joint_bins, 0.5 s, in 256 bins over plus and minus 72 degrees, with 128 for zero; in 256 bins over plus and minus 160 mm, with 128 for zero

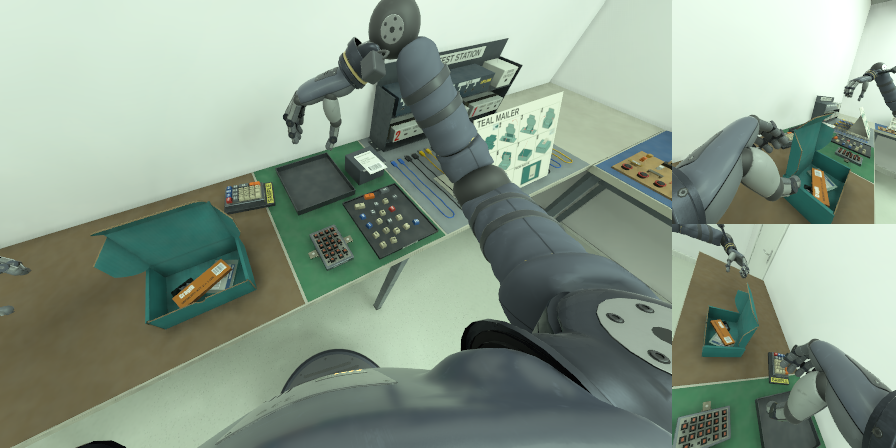R joints 65 27 -32 98 82 -92 -9, 534 -79 1152, -1 15 -99, 41 90 14, 54, tips 15 12 125, 21 81 126, 4 81 126, -12 81 122, -27 83 110. L joints -5 62 25 64 137 -92 -37, 406 510 1032, 0 -86 -51, -88 24 -40, 51, tips 15 -14 124, 21 -80 125, 4 -80 125, -13 -81 122, -27 -83 109. Torso joints 725. Base. Head -15 54. Camera 121 -19 1426, 57 -15 -81, -26 -97 0

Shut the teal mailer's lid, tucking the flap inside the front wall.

100 111 133 109 132 159 129 137 128 130 128 128 128 128 128 129 128 128 128 128 128 128 128 160 124 102 109 120 127 123 137 128 128 128 128 128 128 128 128 128 128 128 128 128 128 128 128 128 128 128 128 128
